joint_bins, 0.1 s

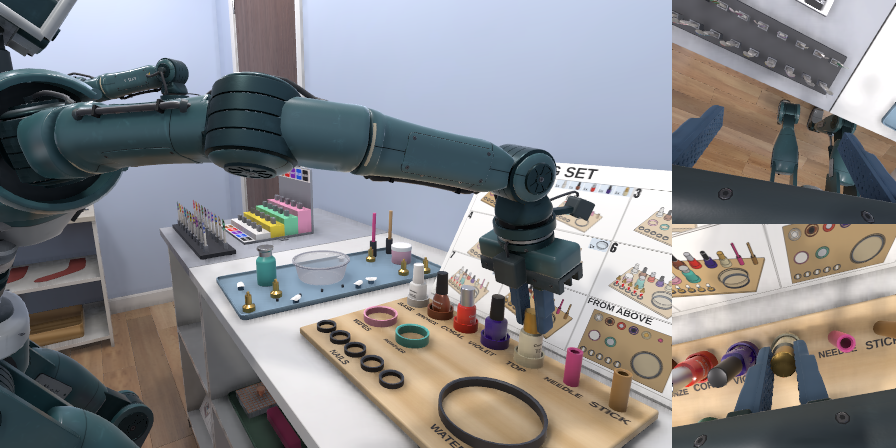R joints 102 69 -122 47 -68 61 -15, 497 -664 79, 29 -5 -96, -20 -98 -1, 20. L joints 123 53 -101 112 -66 98 -122, 393 223 263, 0 0 -100, 0 -100 0, 110. Torso joints 342. Base. Camera -37 -863 335, 65 72 -23, 74 -67 -1

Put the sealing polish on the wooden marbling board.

127 128 128 128 128 127 128 3 128 128 128 128 128 128 128 255 128 128 128 128
